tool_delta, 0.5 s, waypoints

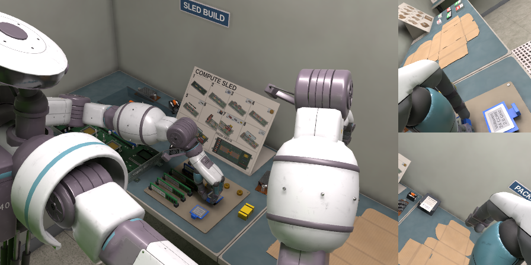R 278 601 715, 0 100 0, 66 0 75, 119, tips 21 -14 152, 30 130 154, 6 130 155. L 61 1086 1060, 4 100 -2, -84 4 54, 1, tips 21 -43 153, 24 -73 155, 9 -55 80. Base. Camera 1133, 1 60 80, 100 -2 0

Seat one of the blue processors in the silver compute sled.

R500500500t500500500 L499499484500500500499t502486496i502514495m500499499 B500500500
